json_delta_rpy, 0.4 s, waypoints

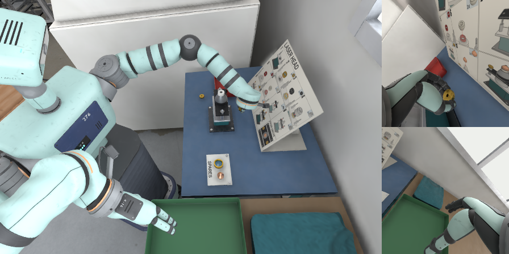R 480 -139 351, 0 0 -100, 100 0 0, 81, tips 13 -10 103, 18 89 104, 3 90 105. L 537 452 70, -2 -1 -100, 44 -90 0, 21, tips 12 -23 104, 18 -57 105, 3 -57 105. Base. Camera 636 -160 801, -32 48 -82, 91 41 -11

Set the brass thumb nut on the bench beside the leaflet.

{"right": {"position": {"x": 0.1, "y": -0.1, "z": -0.1}, "rotation": {"roll": -0.1, "pitch": 0.0, "yaw": 0.0}}, "left": {"position": {"x": 4.4, "y": 6.0, "z": -53.3}, "rotation": {"roll": 0.2, "pitch": -1.0, "yaw": -2.0}, "grip": 0.08, "thumb": {"thumb_x": 1.6, "thumb_y": -14.8, "thumb_z": -4.6}, "index": {"index_x": -0.7, "index_y": 10.5, "index_z": -2.9}, "middle": {"middle_x": -0.3, "middle_y": 4.7, "middle_z": -1.1}}}
